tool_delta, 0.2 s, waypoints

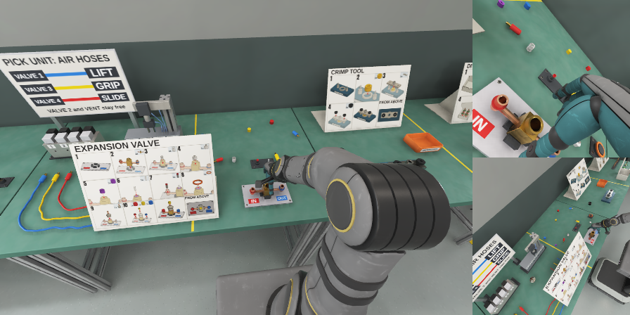R 115 595 450, 0 100 0, -11 0 99, 59, tips 12 -10 103, 13 87 104, 5 36 66. Base. Camera 680, 0 72 69, 100 0 0

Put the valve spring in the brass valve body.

R501503499500499499494t500506501i500495501m500501497 B500500500
